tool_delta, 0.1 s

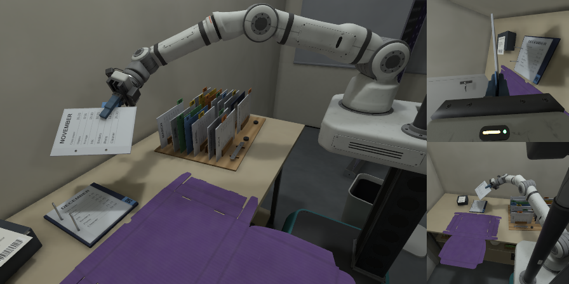R -315 254 595, -41 50 -76, -2 83 56, 3. Base. Camera 535, -1 51 86, 100 3 0

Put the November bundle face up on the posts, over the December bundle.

R498500543508513512497 B500500500
